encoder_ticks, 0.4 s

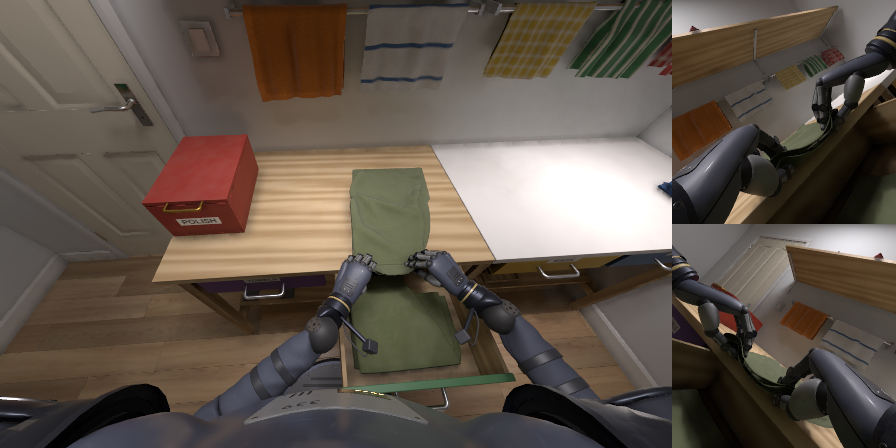R joints -26 39 -2 112 134 -26 -103, 421 -212 162, 56 49 -67, 51 44 74, 1, tips 16 36 125, 22 53 127, 8 52 127, -13 47 122, -28 49 110. L joints -8 11 -50 110 -59 -24 60, 410 -91 157, 63 -38 -68, -58 35 -74, 1, tips 18 -45 121, 21 -62 126, 5 -60 125, -13 -55 122, -28 -57 109. Torso joints 679. Base. Head 0 52. Camera 125 0 729, 62 0 -79, 0 -100 0
1749,2496,2020,3318,3572,1758,871,1,16,36,125,22,53,127,8,52,127,-13,47,122,-28,49,110,1962,2176,1474,3295,1375,1778,2733,1,18,-45,121,21,-62,126,5,-60,125,-13,-55,122,-28,-57,109,679,0,0,2048,2049,2640

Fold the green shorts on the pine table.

1714,2479,2062,3323,3580,1746,859,0,20,76,105,18,28,114,5,39,120,-13,48,122,-28,50,110,1979,2171,1454,3286,1399,1778,2717,0,20,-71,107,20,-40,117,5,-51,121,-12,-54,122,-28,-57,109,679,0,0,2059,2048,2640
